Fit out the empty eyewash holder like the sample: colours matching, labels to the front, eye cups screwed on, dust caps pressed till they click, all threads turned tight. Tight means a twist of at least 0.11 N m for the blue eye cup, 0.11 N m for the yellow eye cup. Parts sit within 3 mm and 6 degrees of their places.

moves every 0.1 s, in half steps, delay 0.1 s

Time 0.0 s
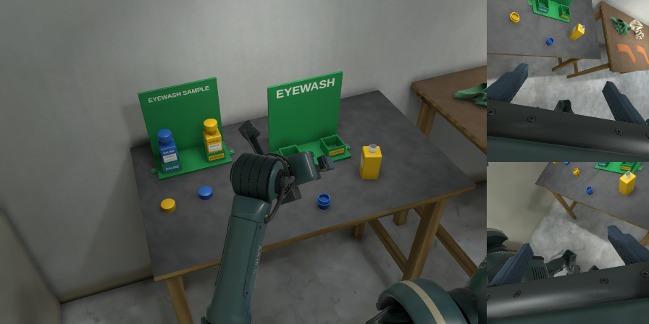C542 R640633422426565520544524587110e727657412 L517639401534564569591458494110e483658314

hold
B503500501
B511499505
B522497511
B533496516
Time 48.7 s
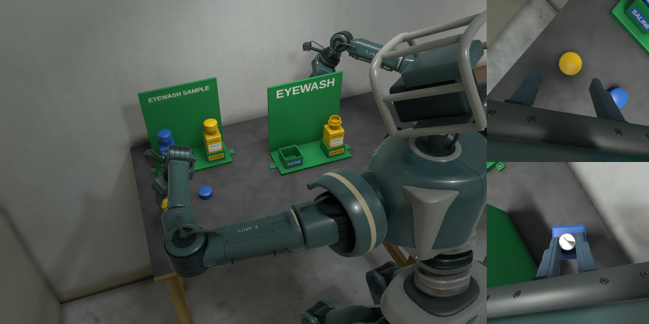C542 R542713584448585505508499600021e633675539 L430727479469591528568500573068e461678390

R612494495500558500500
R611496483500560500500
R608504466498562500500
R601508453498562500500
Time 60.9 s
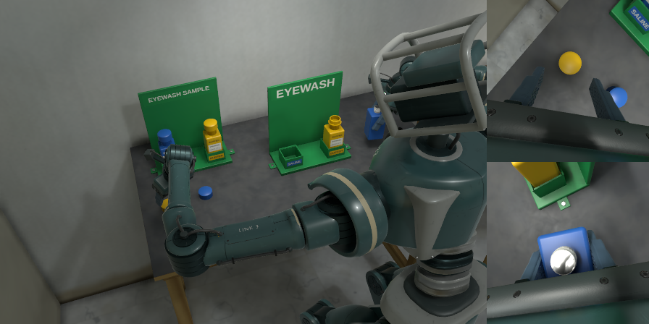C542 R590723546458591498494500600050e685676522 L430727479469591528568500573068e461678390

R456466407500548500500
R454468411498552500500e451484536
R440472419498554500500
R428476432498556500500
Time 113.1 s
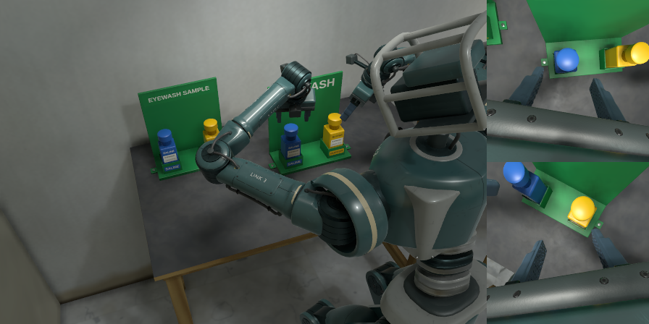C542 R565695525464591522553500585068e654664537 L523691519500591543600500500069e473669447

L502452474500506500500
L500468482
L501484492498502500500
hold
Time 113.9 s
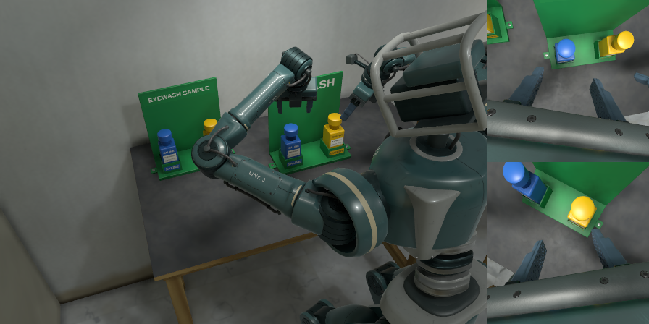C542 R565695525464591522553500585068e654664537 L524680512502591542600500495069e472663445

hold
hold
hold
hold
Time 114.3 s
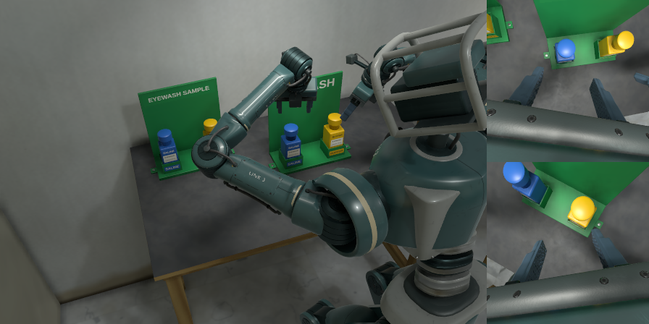C542 R565695525464591522553500585068e654664537 L524680512502591542600500495069e472664445

hold
hold
hold
hold
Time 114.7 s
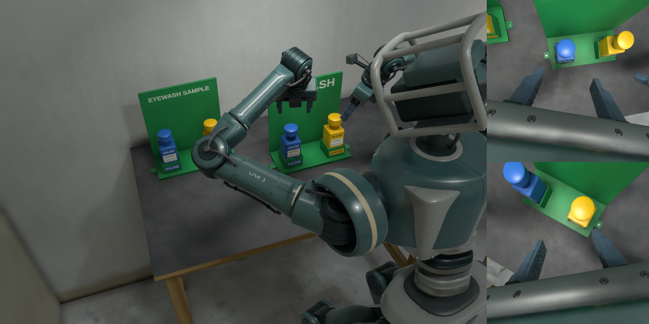C542 R565695525464591522553500585068e654664537 L524680512502591542600500495069e472664445

done
